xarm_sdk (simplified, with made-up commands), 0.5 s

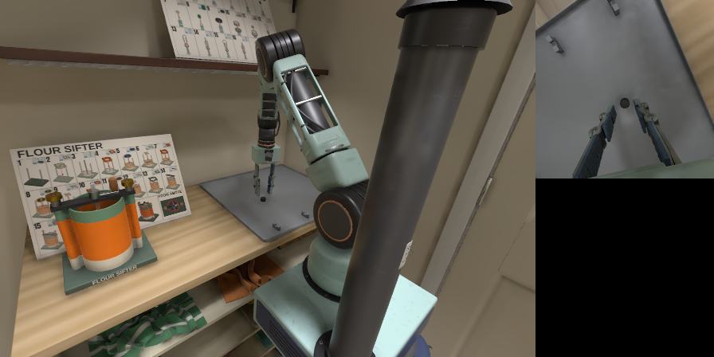R 527 -198 56, 0 0 -100, 27 96 0, 40. Base. Camera -167 374 499, 70 -59 -40, -63 -78 6
arm.set_servo_cartesian([526.8, -198.2, 55.8, -179.9, 0.1, 164.1])
arm.set_gripper_position(248)
base.move(0.0, 0.0, 0.0)

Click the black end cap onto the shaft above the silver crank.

arm.set_servo_cartesian([527.1, -198.5, 27.6, -179.9, 0.2, 164.1])
base.move(-0.1, -0.1, 0.0)
